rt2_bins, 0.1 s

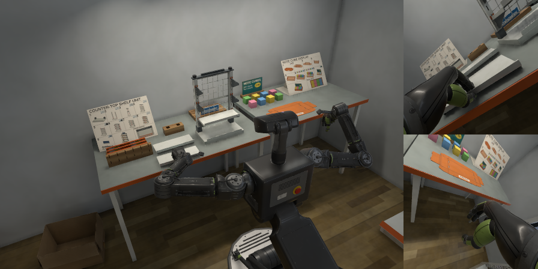R 289 -581 867, 7 -5 -100, 86 -50 8, 42, tips 15 18 124, 24 75 125, 6 75 125, -10 40 66, -21 39 59. L 568 302 766, 47 -2 -88, -88 5 -47, 0, tips 15 -38 124, 20 -52 125, 4 -53 124, -13 -54 122, -28 -52 110. Base. Camera -766 670 1798, 79 -31 -53, -41 -91 -7

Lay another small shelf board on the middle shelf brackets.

0 128 128 128 128 128 128 143 128 128 128 128 128 128 128 128 128 128 128 128 128 128 128 128 128 129 128 128 128 254 128 128 128 128 128 128 128 128 128 128 128 128 128 128 128 128 128 128
